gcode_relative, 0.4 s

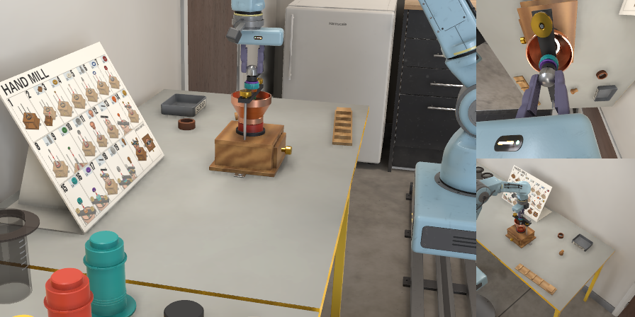R 572 -2 984, 0 0 -100, 99 13 0, 23. Base. Camera 230 1432 1312, 23 -91 -35, -97 -25 2

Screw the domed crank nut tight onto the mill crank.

G91 G1 X-4.5 Y-8.3 Z-0.2 A0.1 B-0.4 C-47.3 S13.9
